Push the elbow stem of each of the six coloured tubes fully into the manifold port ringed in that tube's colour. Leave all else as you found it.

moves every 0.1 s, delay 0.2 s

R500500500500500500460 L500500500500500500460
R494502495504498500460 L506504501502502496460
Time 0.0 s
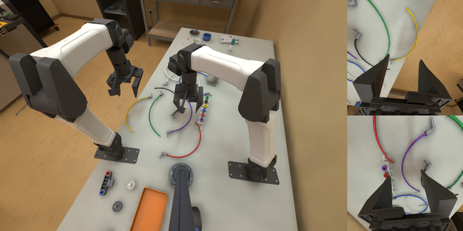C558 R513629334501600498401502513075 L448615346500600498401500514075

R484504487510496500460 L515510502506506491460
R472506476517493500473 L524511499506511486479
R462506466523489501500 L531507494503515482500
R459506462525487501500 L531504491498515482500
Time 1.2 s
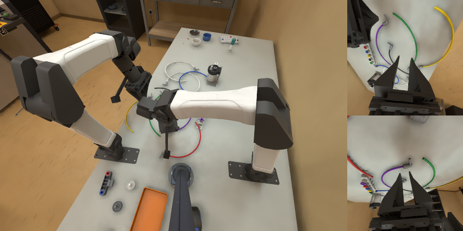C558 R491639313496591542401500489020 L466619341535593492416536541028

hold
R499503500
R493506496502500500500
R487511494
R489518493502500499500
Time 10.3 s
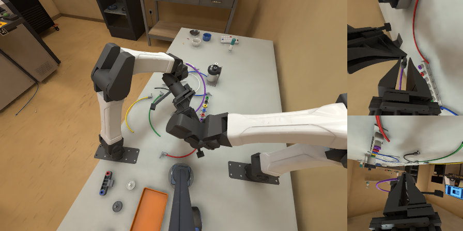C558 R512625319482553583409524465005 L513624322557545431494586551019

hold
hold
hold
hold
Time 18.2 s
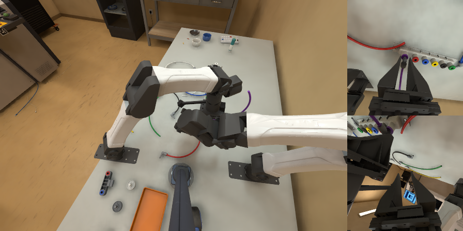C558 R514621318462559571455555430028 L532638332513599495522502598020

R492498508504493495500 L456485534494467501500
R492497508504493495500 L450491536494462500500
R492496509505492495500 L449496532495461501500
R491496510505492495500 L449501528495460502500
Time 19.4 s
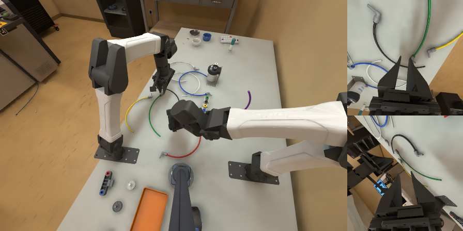C558 R504620332452556568511580441028 L479635372504600499404504527020

R492500512507489492500 L468509522500475503500
R492501510506491493500 L478515510499485502500
R495502507504494495500 L487515502499492501500
R497501504
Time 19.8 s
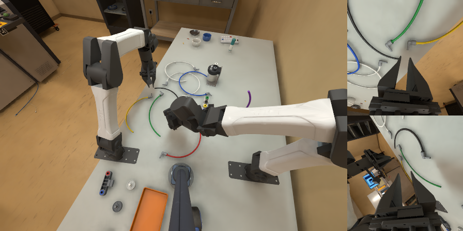C558 R501619337448555566527584452028 L467637381500600501400500492020

R498500502501499499500 L498505500
hold
hold
hold
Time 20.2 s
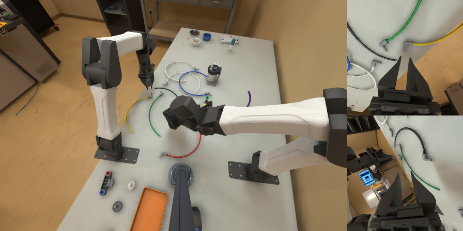C558 R500620337448555566530584454028 L465639381500600500401500489020

L502510500
L505519499501500499500
L504525498501499499500
L503525497
L502521499500499500500
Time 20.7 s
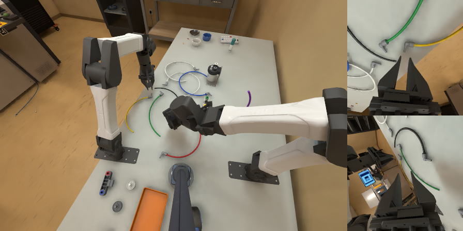C558 R500620337448555566530584454028 L466644380501600501401501489020

L501517500
L501513500
L502510498
L501507499
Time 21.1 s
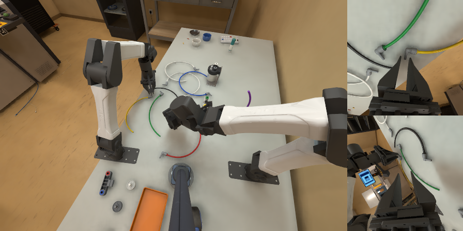C558 R500620337448555566530584454028 L467651380501600502401501488020

hold
hold
L501503499499500500480
hold
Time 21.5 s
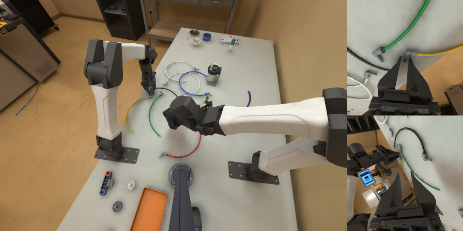C558 R500620337448555566530584454028 L467652380501600501401501488020

L502503499
hold
L501503500
hold
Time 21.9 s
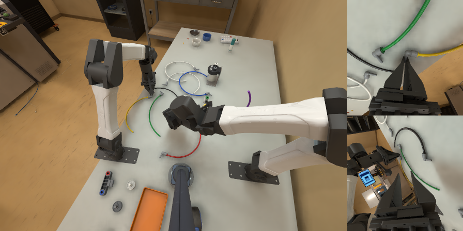C558 R500620337448555566530584454028 L467652380501600501401501489005

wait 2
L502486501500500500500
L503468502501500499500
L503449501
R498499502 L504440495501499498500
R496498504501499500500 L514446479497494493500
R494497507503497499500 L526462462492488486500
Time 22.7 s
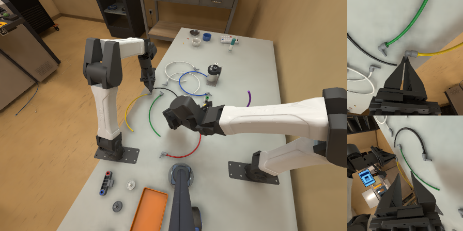C558 R500620338448555566530584454028 L467640380501600501401501489005

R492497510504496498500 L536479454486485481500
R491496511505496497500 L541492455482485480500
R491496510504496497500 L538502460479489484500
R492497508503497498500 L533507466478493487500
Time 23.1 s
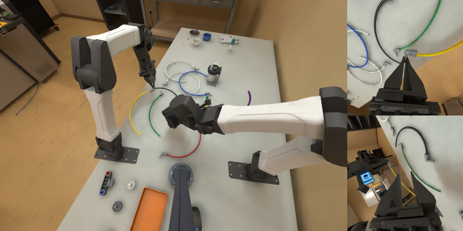C558 R498619340447554566534584458028 L478627367521597490406518472005

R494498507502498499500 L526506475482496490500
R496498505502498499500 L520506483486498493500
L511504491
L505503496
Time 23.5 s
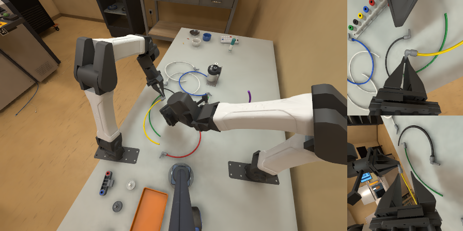C558 R496618343447553566538585463028 L490629355539587469412524458005

hold
hold
hold
R495502506501501502500
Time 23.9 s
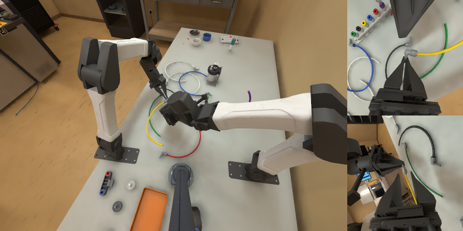C558 R496618343447553566539585464028 L492629353540585466413524457005

R492504511502503504500
R490505512502503504500
R489504512502503504500
R489504512
R490506512501500502500
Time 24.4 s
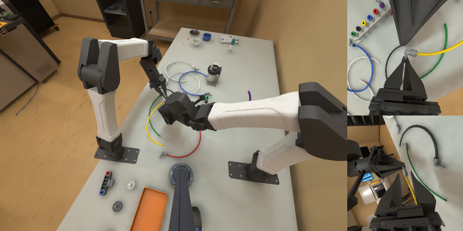C558 R493620346447550568535587464028 L492629353540585466413524457005

R492505510
R494503507
R496501504
hold
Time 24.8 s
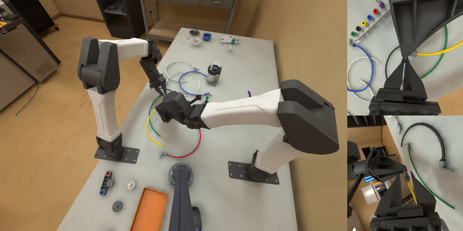C558 R490623350446548569533588465028 L492629353540585466413524457005

L501502499
hold
hold
R498499502500500500472
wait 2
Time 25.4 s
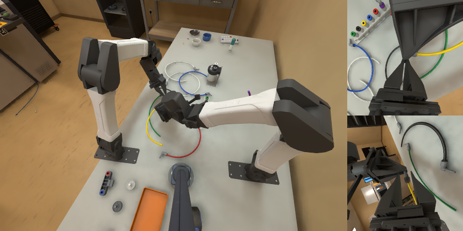C558 R490623350446548569533588465028 L492629353540585466413524457005

hold
hold
R498498502
hold
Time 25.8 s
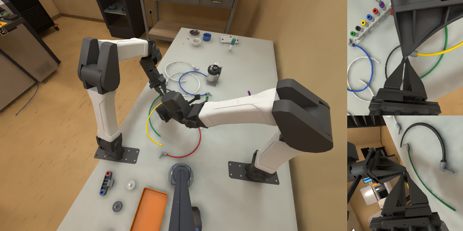C558 R490623350447549569534587464010 L491630354540585466413524458005

hold
hold
hold
hold
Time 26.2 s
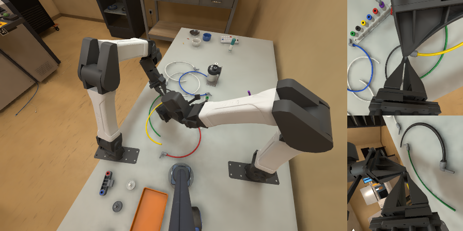C558 R490623350447549569534587464010 L491630354540585466413524458005

L502501498498499499515
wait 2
L501502499499500500500
R501498503499501502500 L497499505501499500500
R505498505496502502500 L491493515504498501500
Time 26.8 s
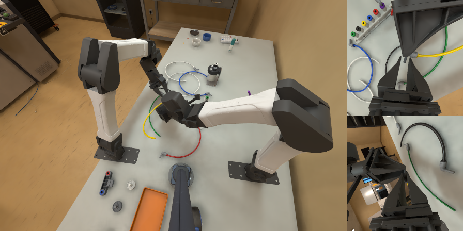C558 R490623350447549569534587464009 L491630353540585465413524457020

R517500507488506502500 L490497524507496502500
R533501509478512504500 L495510527510494504500
R545500509471517505500 L498519526508493507500
R550498508468519505500 L495516529505491509500
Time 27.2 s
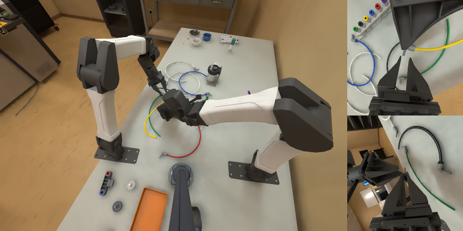C558 R495625352450556566531583453009 L489629360540587473414526456020

R552500504466520504500 L493512532504490509500
R554506501465521503500 L493514536506490509500
R554504499465522502500 L491513536505490510500
R551495498466522502500 L487507533501489513500
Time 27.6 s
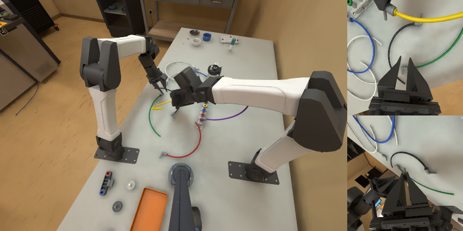C558 R514626355461579547509554416009 L487634371533593484417520447020

R545490496469521502500 L483502528498489514500
R538493493474519503500 L480503522496490513500
R528502492481514502500 L483507513495493510500
R517510494489508501500 L489512506496496506500
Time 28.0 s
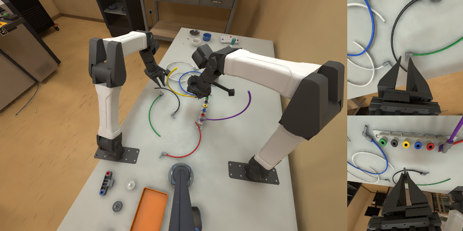C558 R533625354467593519482514403009 L482637383518598489423508437020

R508512498495504501500 L495512502498498503500
R503510499 L498509501
R501507499
L498504500
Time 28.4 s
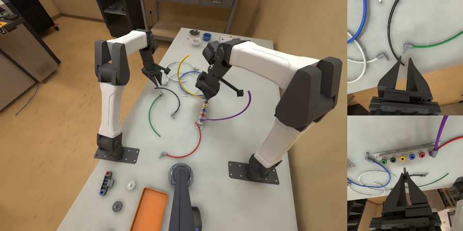C558 R539628352467594510472501404009 L479640385512598486426500433020

hold
hold
hold
R501505501501500501500
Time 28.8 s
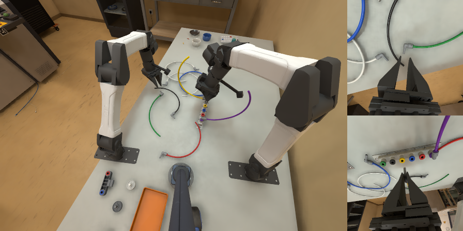C558 R539629352467594510472500404009 L479640385512598486426500433020

R502509502
R502512502502500501500
R501511503
R501509502502500501500
R501506502
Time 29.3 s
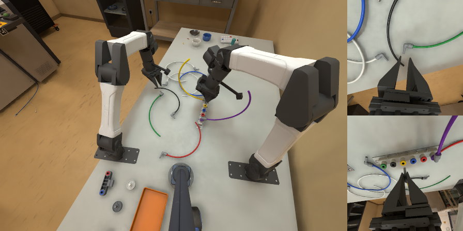C558 R540633352467594511472502404009 L479640385512598486426500433020

R500503501501500501500
hold
hold
R501500500
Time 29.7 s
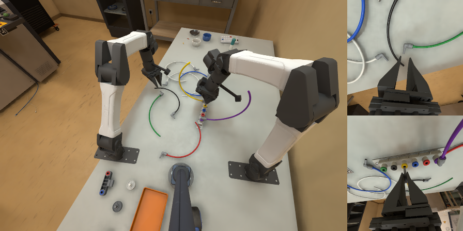C558 R540635353466593512472502404009 L479640385512598486426500433020

hold
hold
hold
R500499501501500501500
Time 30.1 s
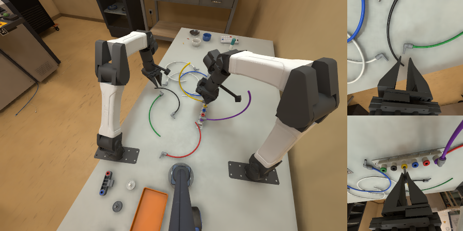C558 R540635353466593512472502404009 L479640385512598486426500433020

R501500501501500502500
R501504501
R501507500500500500500
R500508500
R502509500
R502508500
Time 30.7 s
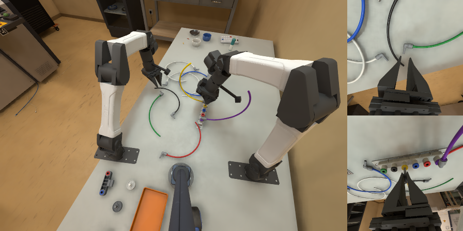C558 R540636353465593513472502404009 L479640385512598486426500433020

hold
hold
R509521490494500495500
R516535480488500491500
R520543471484501488500
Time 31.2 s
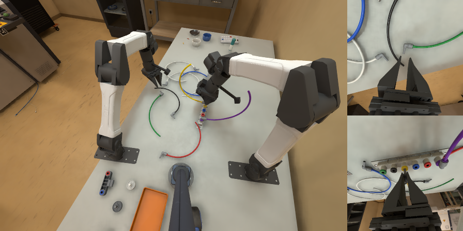C558 R540637353465593513472502404009 L479640385512598486426500433020

R525545464480501486500
R530551458477501484500
R533556451474501482500
R538557443471502480500
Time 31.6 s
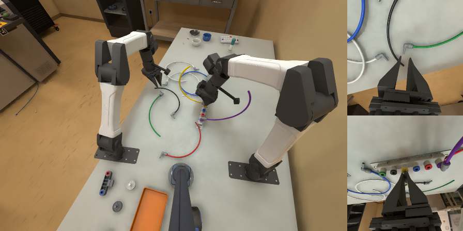C558 R540640352466594510472501404009 L479640385512598486426500433020

R542560439469502478500
R542561438
R543557439470502478500
R542557438
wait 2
R527532462481501486500
R512508483492501493500
R502493499500501499500
R496485509505501502500
R497490506504501501500
R500496502501501500500
R501498501
hold
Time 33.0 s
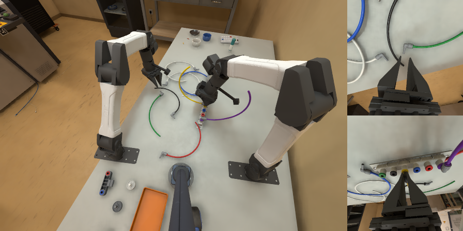C558 R540640353465593512472502404009 L479640385512598486426500433020

hold
R499498500500500500511
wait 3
R500495501 L499505501
R502482502502500501500 L502511500
